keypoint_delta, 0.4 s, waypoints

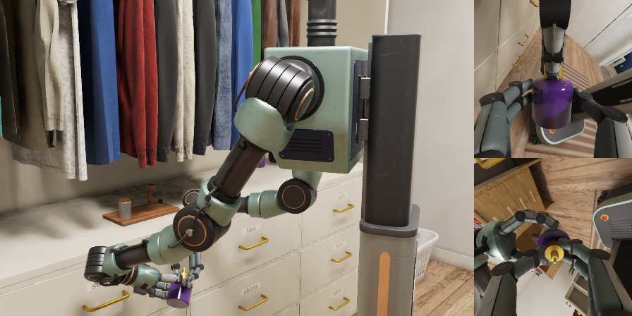R -149 569 1206, -11 61 -78, 70 60 38, 17, tips 0 -17 144, 12 15 146, -12 18 146. L -155 590 1171, 72 50 48, 70 -50 -51, 53, tips 0 35 145, 12 -36 147, -12 -35 146. Base. Camera 1298, 0 20 98, 100 0 0

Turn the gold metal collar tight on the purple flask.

R500500501508511507492489491t500533481i500473486m500471486 L500500500489509508509493492t500462484i500533490m500533490 B500500500
